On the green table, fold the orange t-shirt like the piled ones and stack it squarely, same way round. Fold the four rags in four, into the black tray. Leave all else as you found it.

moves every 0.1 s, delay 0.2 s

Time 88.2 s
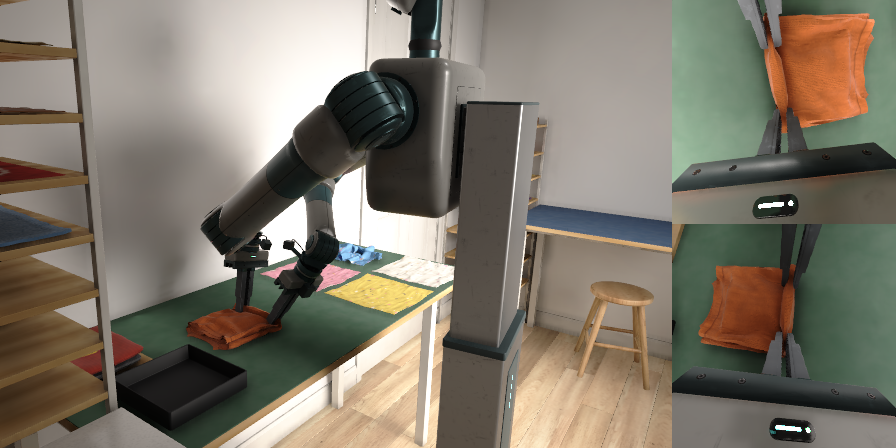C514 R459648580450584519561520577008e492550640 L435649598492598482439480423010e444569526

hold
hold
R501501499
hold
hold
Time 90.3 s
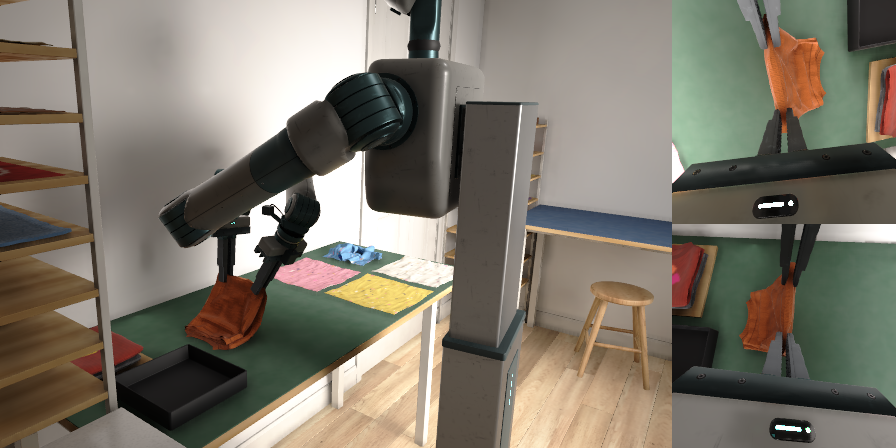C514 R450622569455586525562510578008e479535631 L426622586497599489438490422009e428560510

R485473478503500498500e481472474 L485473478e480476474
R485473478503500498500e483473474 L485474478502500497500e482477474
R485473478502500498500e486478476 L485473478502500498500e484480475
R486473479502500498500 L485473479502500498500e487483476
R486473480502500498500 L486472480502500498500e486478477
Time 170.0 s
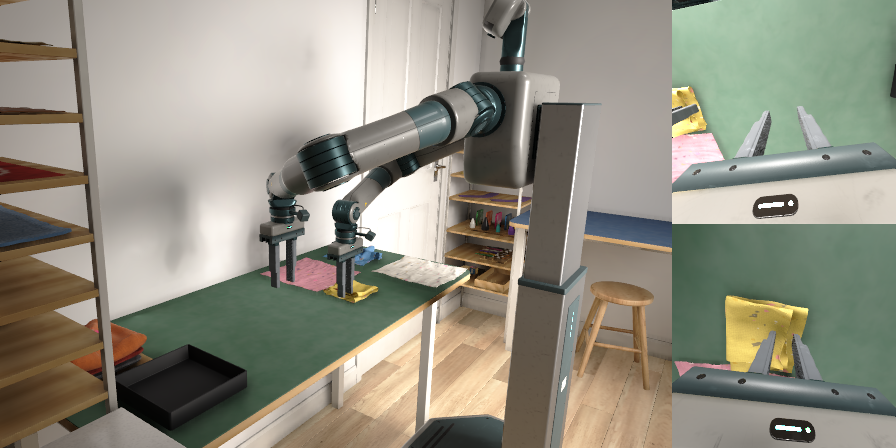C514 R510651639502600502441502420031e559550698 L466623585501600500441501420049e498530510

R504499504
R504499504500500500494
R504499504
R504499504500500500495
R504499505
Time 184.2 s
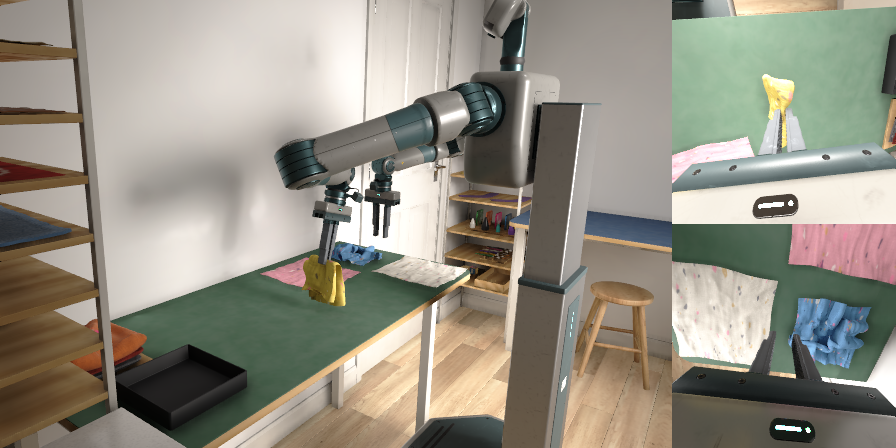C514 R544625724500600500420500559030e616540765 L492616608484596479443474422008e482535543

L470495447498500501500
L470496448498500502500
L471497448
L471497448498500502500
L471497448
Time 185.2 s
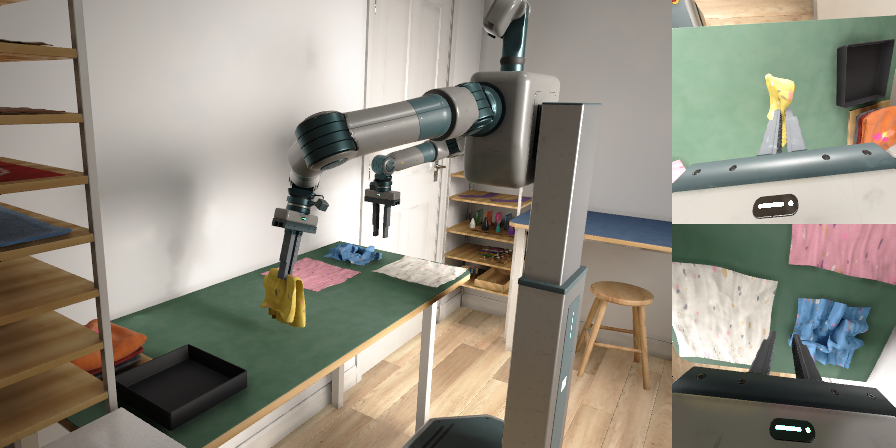C514 R544625724500600500420500559030e616540765 L467614568482595476443470423008e496519508

L471498448498500501500
L471498448
L470498449498500502500
L470497449
L470498449498500502500
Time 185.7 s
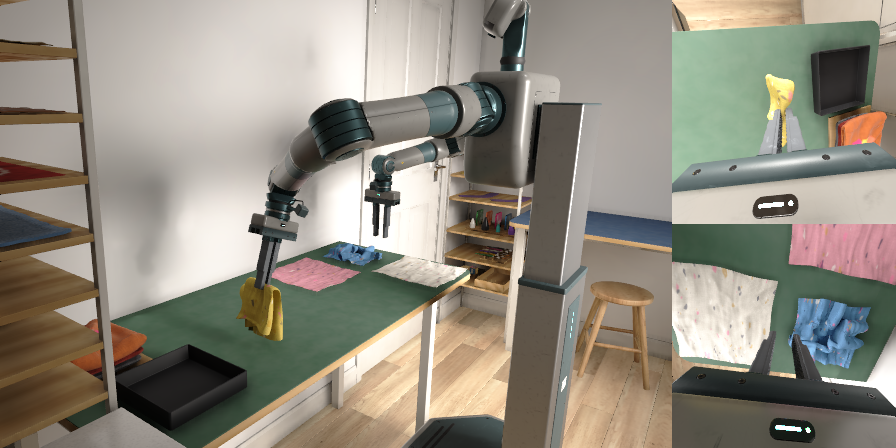C514 R544625724500600500420500559030e616540765 L455614549481595474444468424008e504513499

L470498449498500502500
L470498449498500502500
L470499449498500502500
L470500449498500502500
L470501449497500502500
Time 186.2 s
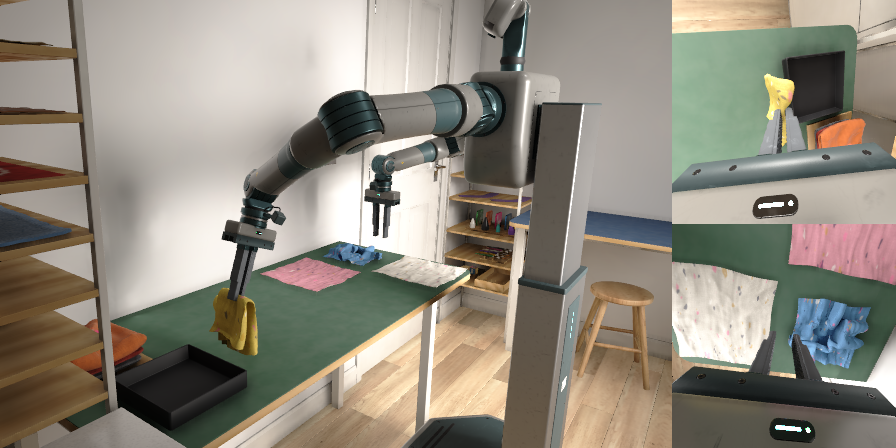C514 R544625724500600500420500559030e616540765 L443614530479594472444465425007e508509495

L469501449497500503500
L469502450497500503500
L472502454
L476503460498500502500
L481502467498500502500
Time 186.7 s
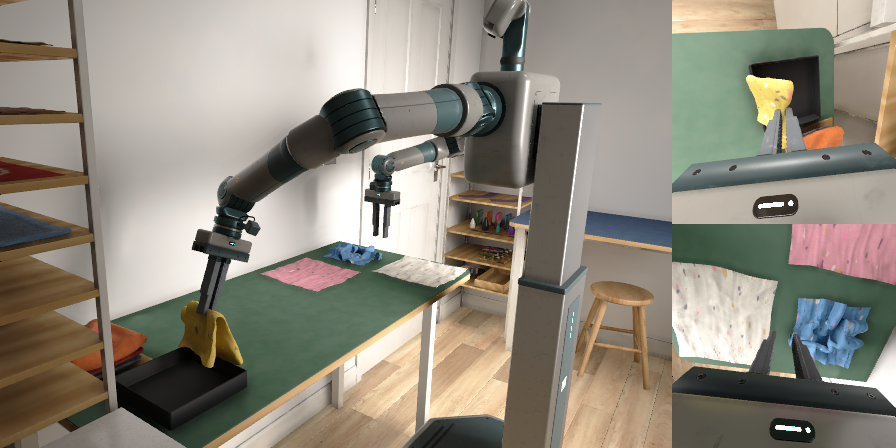C514 R544625724500600500420500559030e616540765 L430615511477592469445462426007e509509494

L485501476
L491499485
hold
hold
hold
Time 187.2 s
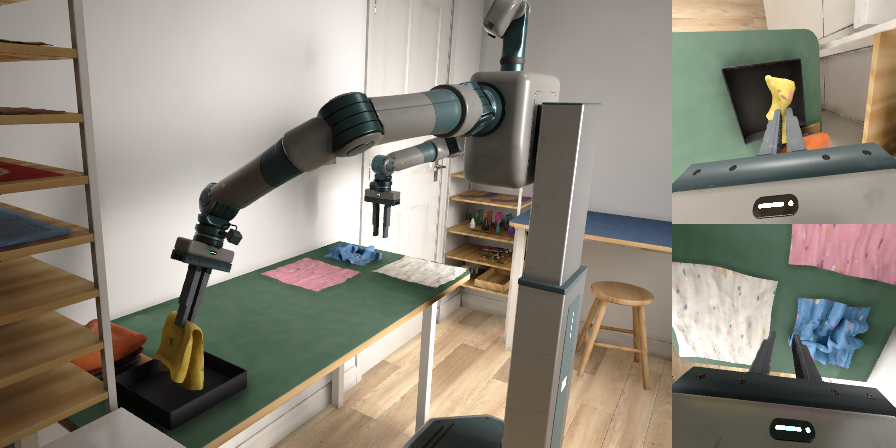C514 R544625724500600500420500559030e616540765 L423616500476591467446459426007e508510495

hold
L501499500
hold
hold
hold
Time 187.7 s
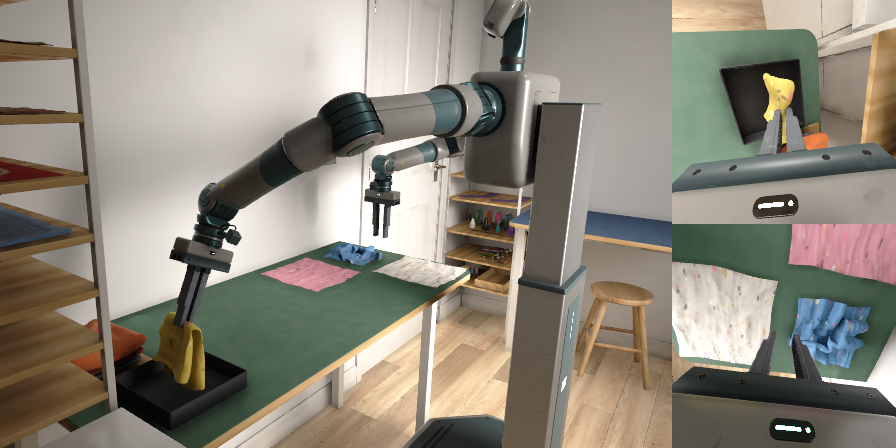C514 R544625724500600500420500559030e616540765 L422616499475591467446459426007e508510495

hold
hold
hold
hold
hold
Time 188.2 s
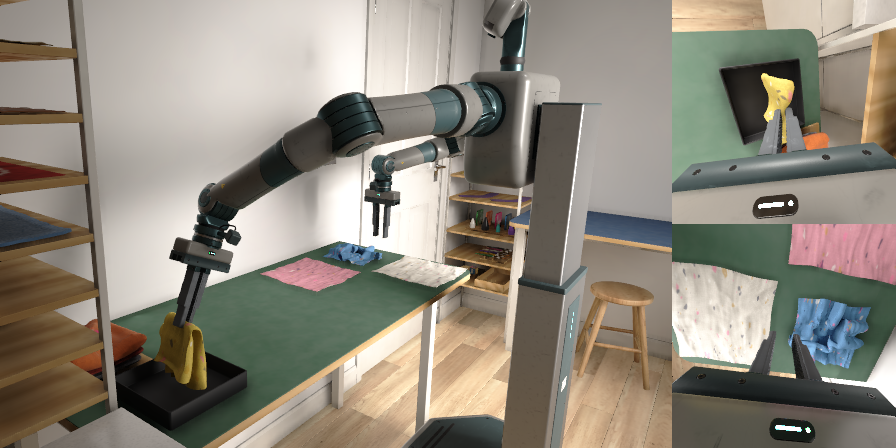C514 R544625724500600500420500559030e616540765 L422616499475591467446459426007e508511495

hold
hold
hold
hold
hold
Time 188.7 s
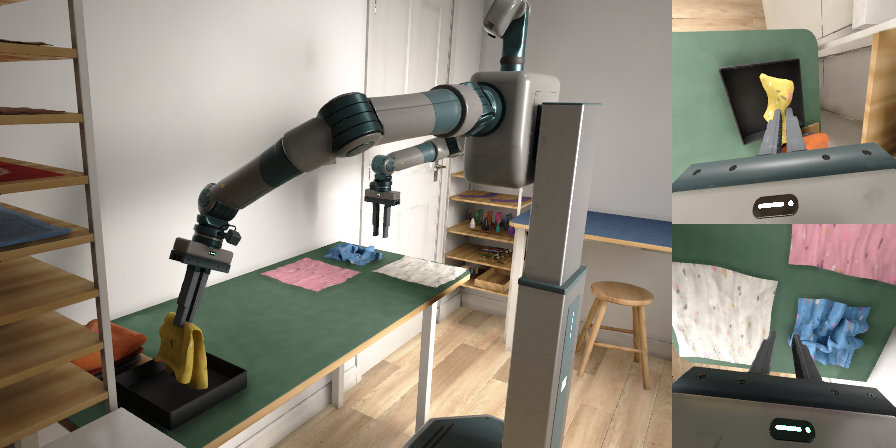C514 R544625724500600500420500559030e616540765 L422616499475591467446459426007e508511495

hold
hold
hold
hold
L498498495
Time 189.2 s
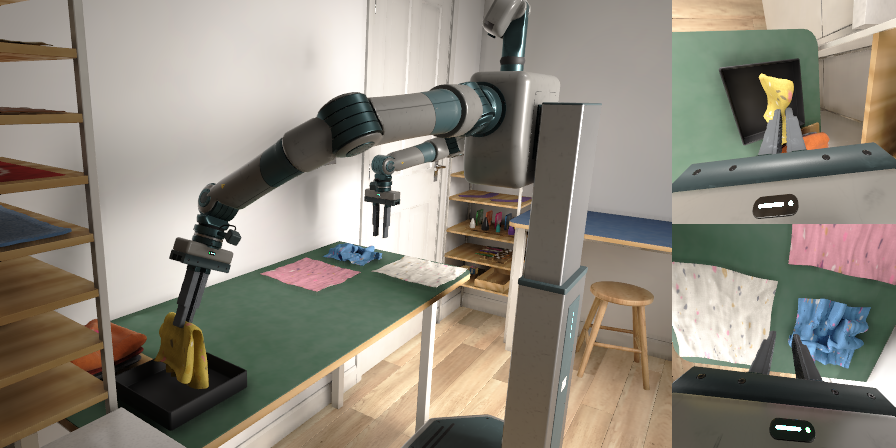C514 R544625724500600500420500559030e616540765 L422616499475591467446459426007e508511495

L495498490
L490498483
L487499479
L485499476
L485499476
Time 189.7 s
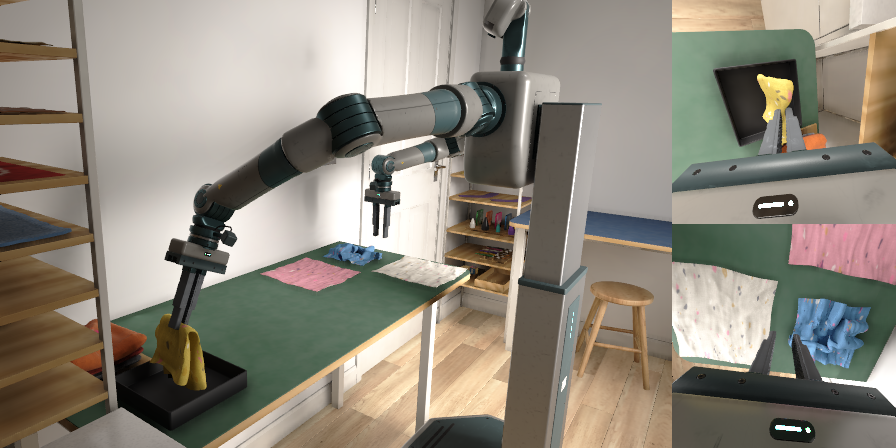C514 R544625724500600500420500559030e616540765 L420616496476591467446459426007e507511495

L485500478
L487501480e489508510
L488506482e487508513
L490510484e488511513
L493516489e488512514
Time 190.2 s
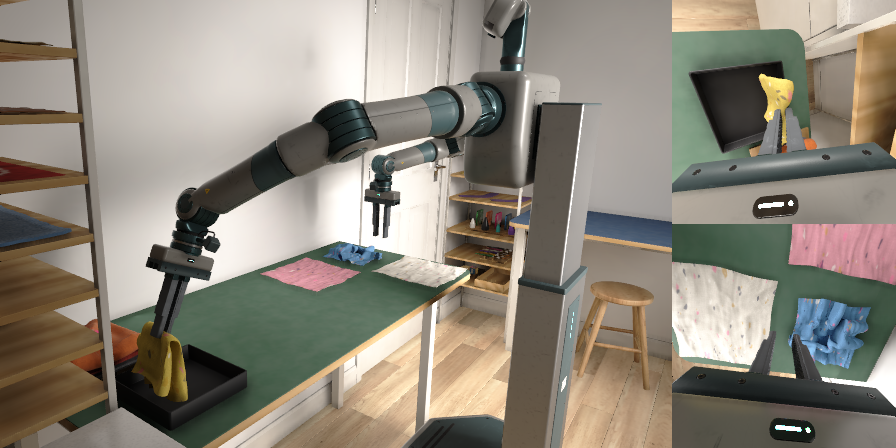C514 R544625724500600500420500559030e616540765 L414617488476591468446460426007e505514498

L497518494499500501500e489514512
L503518502498500501500
L509515511
L515513518498500501500
L518512523498500501500
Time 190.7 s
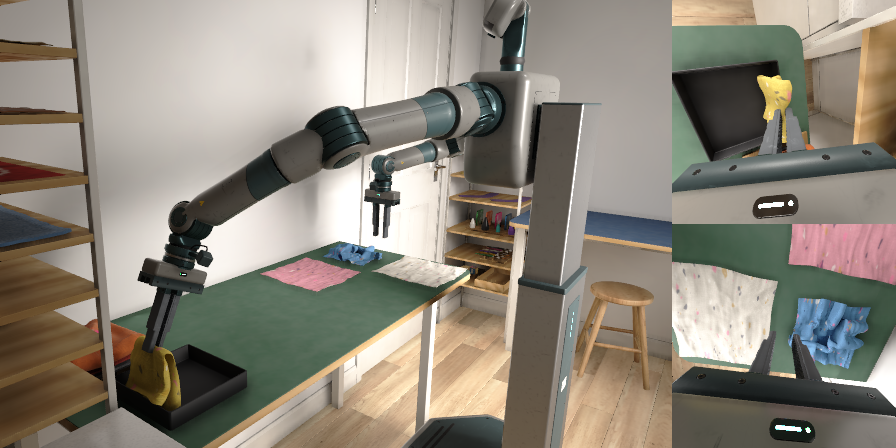C514 R544625724500600500420500559030e616540765 L412623485475591467446458427007e502517502

L518512524
L517513523498500501500
L516515521
L515517519498500501500
L514518518499500502500
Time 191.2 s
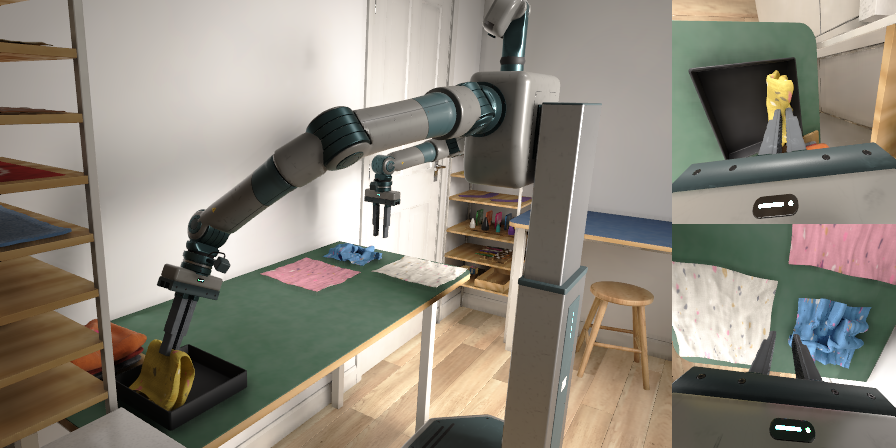C514 R544625724500600500420500559030e616540765 L418629493474590464447456428007e502517501

L513518517499500502500
L513519517
L513519517498500501500
L512520516
L512520516498500501500
